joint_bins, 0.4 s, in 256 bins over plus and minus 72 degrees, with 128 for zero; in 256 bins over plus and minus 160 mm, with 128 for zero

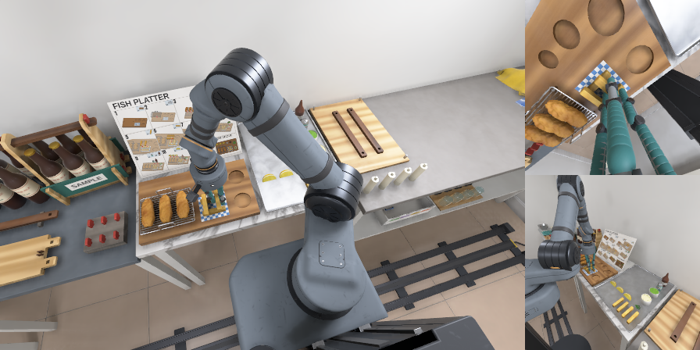R joints 24 -74 39 116 -8 30 42, 417 193 69, -1 -1 -100, 1 -100 1, 25. Torso joints 861. Base. Camera 8 150 802, 53 -15 -84, -27 -96 0

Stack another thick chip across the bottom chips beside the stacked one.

128 128 129 128 128 127 128 40 128 128 128 128
